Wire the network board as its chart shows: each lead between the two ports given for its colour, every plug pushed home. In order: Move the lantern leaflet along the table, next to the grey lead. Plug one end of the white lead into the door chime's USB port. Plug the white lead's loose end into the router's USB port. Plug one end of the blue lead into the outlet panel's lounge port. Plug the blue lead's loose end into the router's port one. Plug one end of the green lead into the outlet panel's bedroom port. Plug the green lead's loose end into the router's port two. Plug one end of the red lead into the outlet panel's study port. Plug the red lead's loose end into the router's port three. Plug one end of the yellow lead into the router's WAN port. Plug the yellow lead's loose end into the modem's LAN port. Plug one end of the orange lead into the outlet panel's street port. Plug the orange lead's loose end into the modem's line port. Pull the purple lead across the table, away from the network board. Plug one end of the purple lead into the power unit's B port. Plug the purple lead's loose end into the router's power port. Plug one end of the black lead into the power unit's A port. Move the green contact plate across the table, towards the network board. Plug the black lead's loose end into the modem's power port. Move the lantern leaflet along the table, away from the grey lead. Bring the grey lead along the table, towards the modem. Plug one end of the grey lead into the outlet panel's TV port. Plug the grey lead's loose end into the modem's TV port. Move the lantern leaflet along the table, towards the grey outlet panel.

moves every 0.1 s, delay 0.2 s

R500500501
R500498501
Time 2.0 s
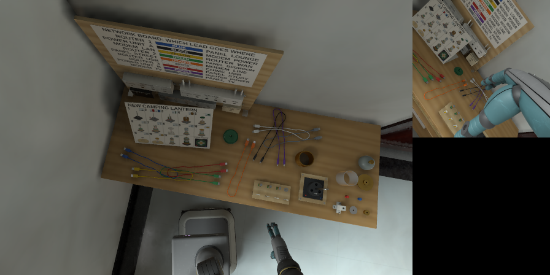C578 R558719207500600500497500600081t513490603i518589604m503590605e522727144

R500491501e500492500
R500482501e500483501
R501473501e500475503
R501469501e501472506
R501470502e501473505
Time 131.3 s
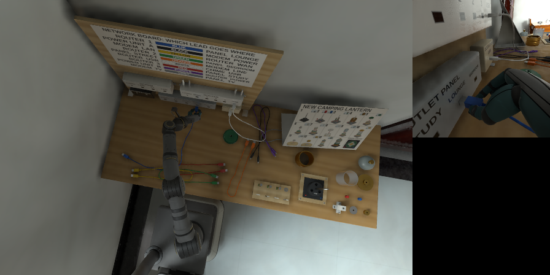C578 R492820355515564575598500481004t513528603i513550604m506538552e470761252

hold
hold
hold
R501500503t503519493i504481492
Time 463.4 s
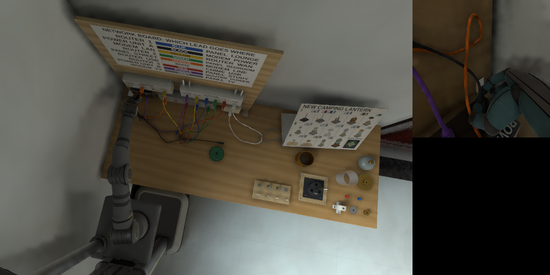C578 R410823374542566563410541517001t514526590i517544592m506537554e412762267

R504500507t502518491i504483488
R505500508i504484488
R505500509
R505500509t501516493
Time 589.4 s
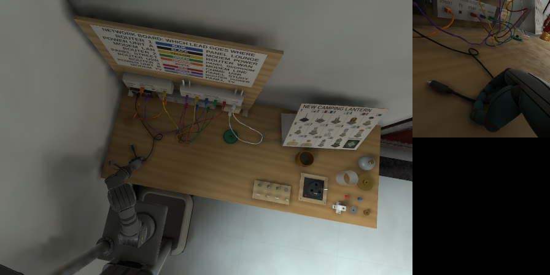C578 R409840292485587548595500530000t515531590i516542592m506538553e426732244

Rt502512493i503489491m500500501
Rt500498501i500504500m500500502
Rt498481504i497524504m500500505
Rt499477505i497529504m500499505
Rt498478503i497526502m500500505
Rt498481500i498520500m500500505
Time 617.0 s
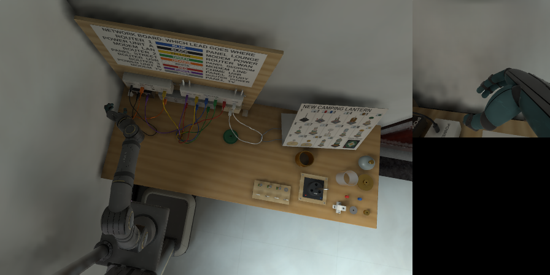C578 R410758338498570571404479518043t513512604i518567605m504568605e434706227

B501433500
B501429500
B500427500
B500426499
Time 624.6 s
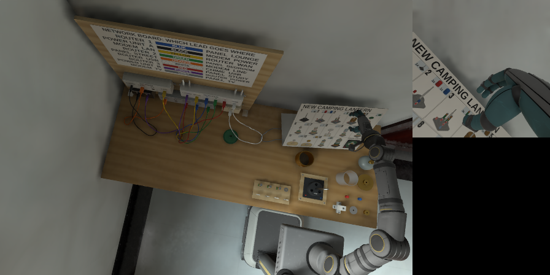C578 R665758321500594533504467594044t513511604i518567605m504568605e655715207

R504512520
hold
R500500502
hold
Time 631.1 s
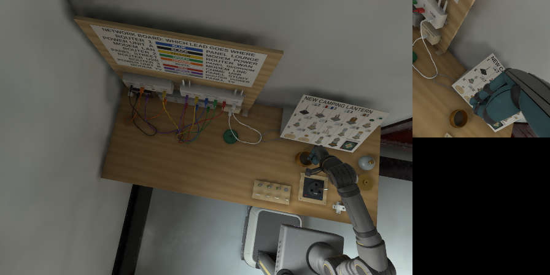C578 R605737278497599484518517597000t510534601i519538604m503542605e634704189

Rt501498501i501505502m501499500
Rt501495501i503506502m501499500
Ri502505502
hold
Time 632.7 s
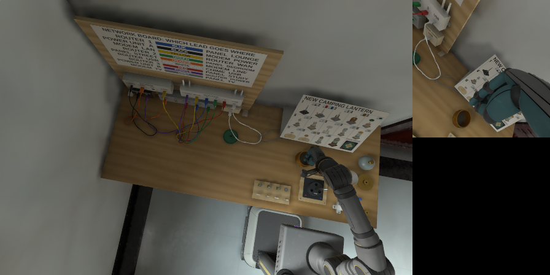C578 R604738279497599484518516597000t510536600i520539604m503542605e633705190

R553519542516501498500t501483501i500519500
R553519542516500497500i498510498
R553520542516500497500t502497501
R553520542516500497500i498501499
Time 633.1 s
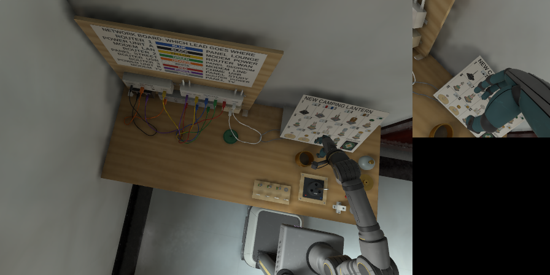C578 R620744292499600500519500598042t510511603i521566607m503566605e636704189

R553520542516501497500t501500501
R553520542516501497500
R553520542516501497500t501501500
R553520542516500497500t501501500i499500499
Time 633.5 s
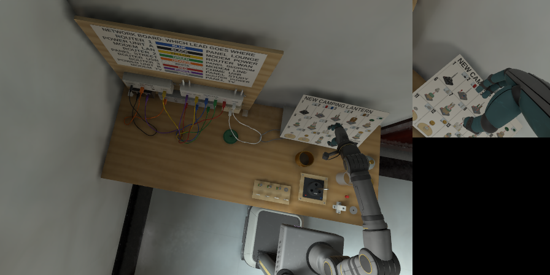C578 R637750306503598517519483597046t511510604i519568606m503568605e639706193

R552520544516500497500t502501501m501500500
R551521545515500497500
R547523548512501497500
R543524551508501498500
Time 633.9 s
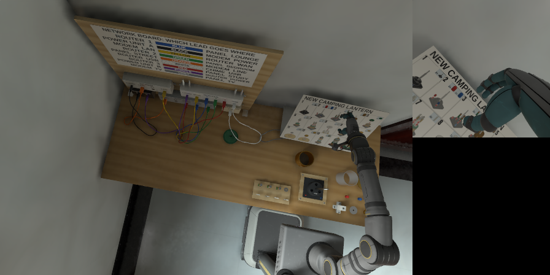C578 R654757320506594534519466592045t512510604i518568605m503568605e643710201

R535523549505500499500
R527519541
R518513528502500500500
R510507515
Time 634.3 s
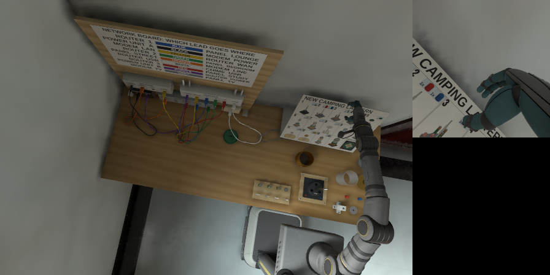C578 R668764337509591541518458589045t513511605i518568605m504568605e650721215

hold
hold
hold
hold
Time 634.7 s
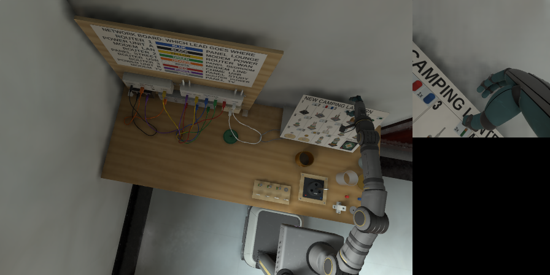C578 R671767342509590542519457588045t513511605i518568605m504568605e653730221

R500499500
R501504502
R501512506
R502521509
R502525510499500500500
R501520503495500501500
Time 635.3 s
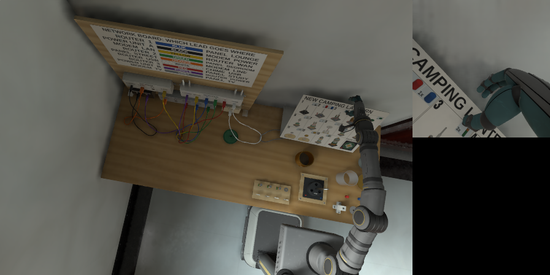C578 R671769343509590543519457588045t513511605i518568605m504568605e653731222

R498511491490500502500
R495501481486500503500
R492496474484500503500
R492495473483500503500
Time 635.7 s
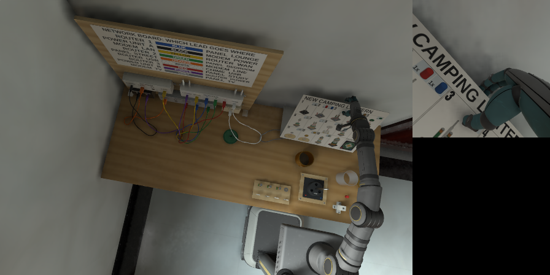C578 R671775343507593537519463591045t513511605i518568605m504568605e654736225

R492495473483500504500i500499500
R493496473483500504500
R494497472484500503500
R494498472485500503500
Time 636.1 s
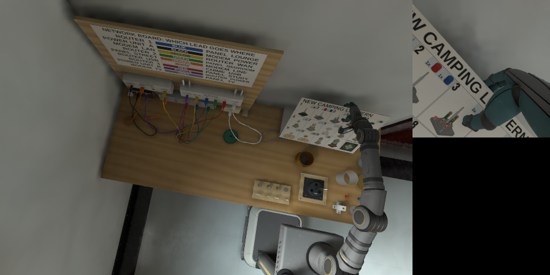C578 R668774334504598519520481596045t513511605i518569605m504568605e653732222

R494498472486500503500i499499500
R494498474487500503500
R494499476488500503500
R495499479489500502500
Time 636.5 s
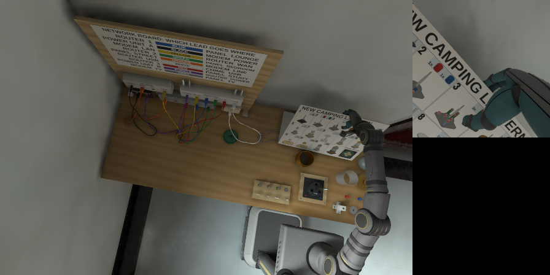C578 R666774325500600502521498598044t513511605i518568605m504568605e653728220

R496500483491500502500i501500500
R498500487493500501500
hold
R500499497
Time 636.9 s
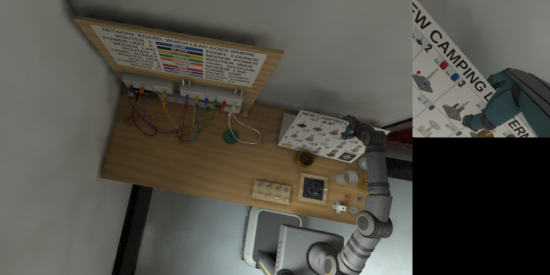C578 R664774318498599490521510597044t513511605i518567605m504568605e653726218

hold
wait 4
R500500499
hold
hold
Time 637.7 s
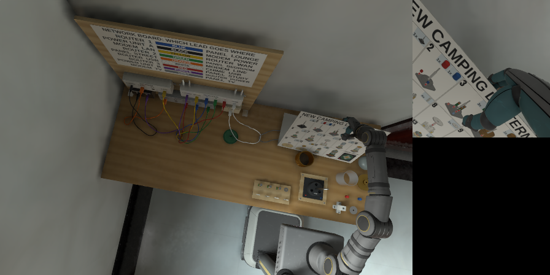C578 R663773316497599488521512597044t513511605i518567605m504568605e653726218

hold
hold
R501503502499501500500t500505500i500495500m500495500
R502506504499503500500
R502507504t500505500i500495500m500495500
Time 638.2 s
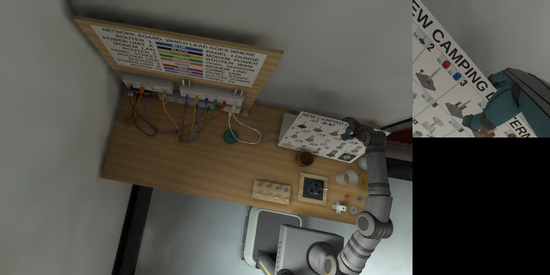C578 R663774316497599488521512597044t513511605i518567605m504568605e653726218

R502504503499502500500t500505500i500495500m500495500
Rt500504500i500496500m500495500
Rt500505500i500496500m500495500
Rt500505500i500496500m500495500
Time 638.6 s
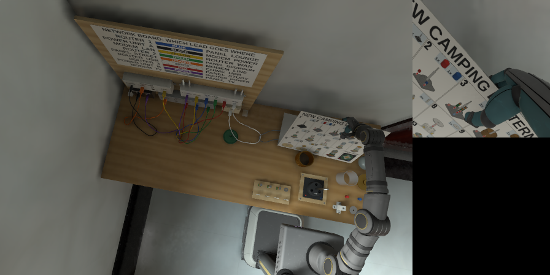C578 R664775317497599486523514596031t513517605i518561605m504561605e652728220

Rt500505500i500496500m500495500
Rt500505500i500496500m500495500
Rt499505500i500496500m500495500
Rt499505500i500496500m500495500
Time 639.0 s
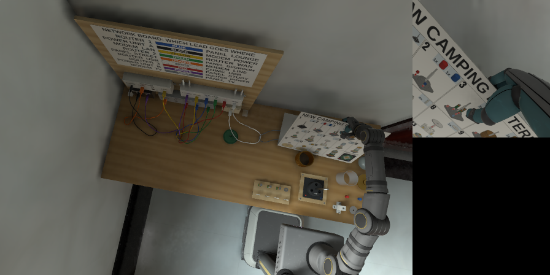C578 R664775317497599486523514596020t513522605i518556605m504555605e652728220

Rt500505500i500495500m500495500
Rt500506500i500495500m500495500
Rt500506500i500495500m500494500
Rt500506500i500495500m500494500
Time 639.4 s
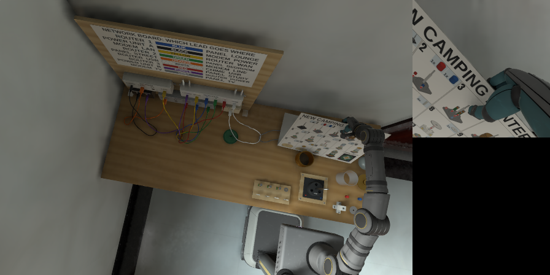C578 R664775317497599486523514596009t513528605i518551605m504549606e652728220

Rt500506500i500495500m500495500
Rt500501499i500495500m500499499
Rt501510496i499495498m500496497
Rt503525488i498487493m500491494
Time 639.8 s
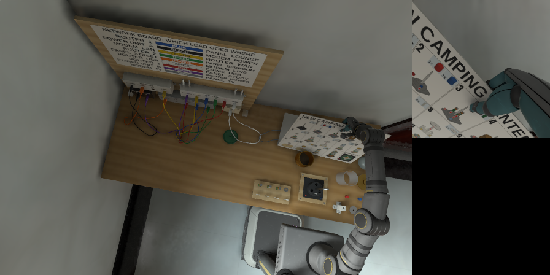C578 R664775317497599486523514596000t513532606i518546606m504545607e652728220

Rt505536478i498479487m501487492
Rt506537476i499477486m501485492
Rt506536477
hold
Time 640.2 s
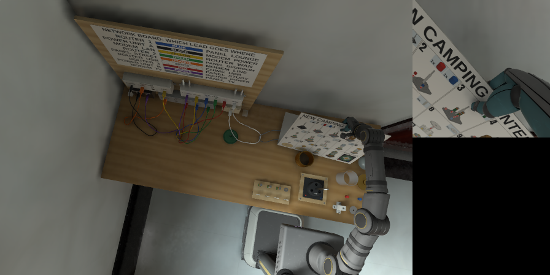C578 R664776317497599486523514596000t512535604i516545605m501544605e652728220

hold
R500492499502500500500
R500482498503500500500
R500468497505500499500
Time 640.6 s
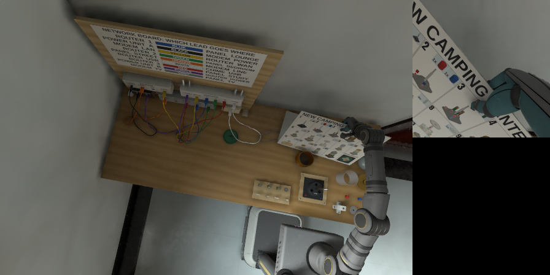C578 R664776317497599486523514596000t513536604i517545605m503544606e652728220

R500457496505500499500
R499450493505500499500
R498447490504500500500
R495447485
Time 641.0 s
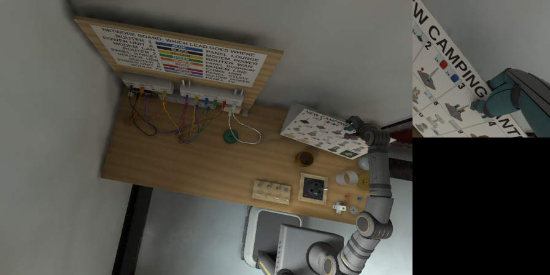C578 R664766317498600491523509597000t513535604i517545605m503544605e652725218

R492450480501499500500
R483457476499499500500
R474466473498498500500
R465477472
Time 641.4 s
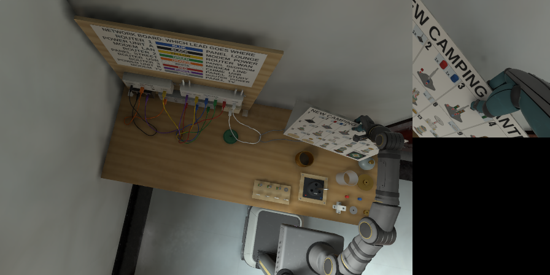C578 R662751313498600494523506597000t513535604i517545605m503544605e651720214

R459486472497499501500t504535478e489479474
R455492473497499501500
R454494474497499501500
R453495474497499501500
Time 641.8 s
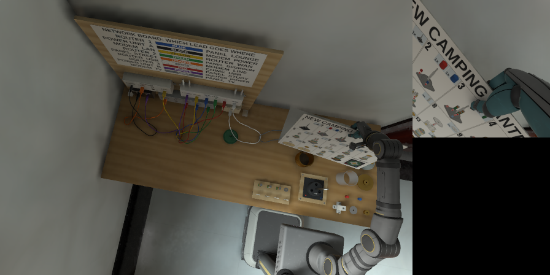C578 R650742303498600492522508597000t513535604i517545605m503544605e647713206

R453495474497499501500
R453496474497499501500
R454496475497499501500
R454496475
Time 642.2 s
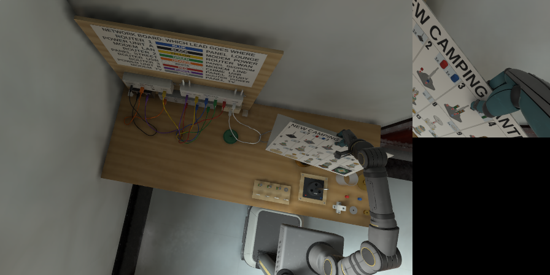C578 R634740294497599489521512597000t513535604i517545605m503544605e642708198

R454495475497499500500
R454496475
R454496475497499501500
R458496477
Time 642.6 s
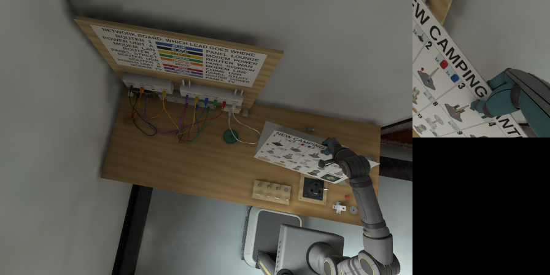C578 R618739286497599486519514597000t513535604i517545605m503543605e638705193

R465496481498499501500t503535478
R478497488
R489498494
hold
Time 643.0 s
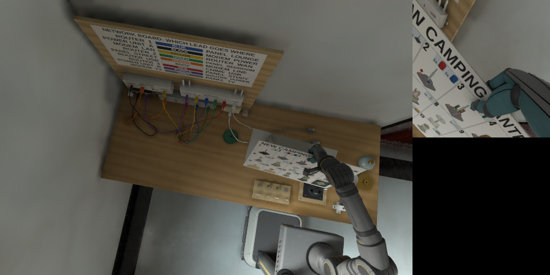C578 R605738279497599484519516597000t513535604i517545605m503544605e635705190

hold
hold
hold
hold
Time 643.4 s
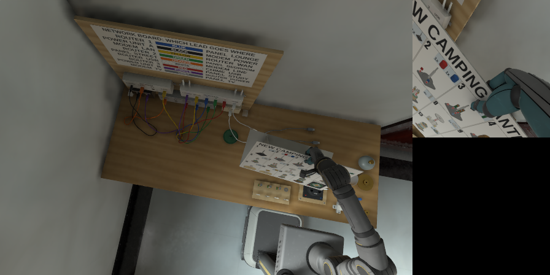C578 R603738278497599483518517597000t513535604i517545605m503544606e635705190

B499502500
B497509500
B494519500
B490530500
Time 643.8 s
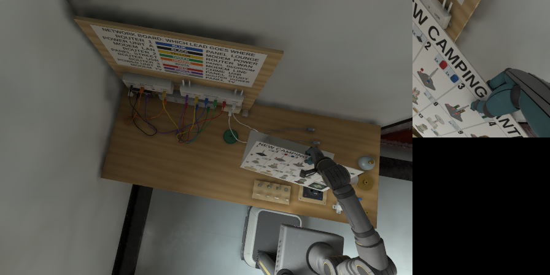C578 R602738278497599483518517597000t513535604i517545605m503544605e635705190

B487540500
B484549500
B482556500
B479562500
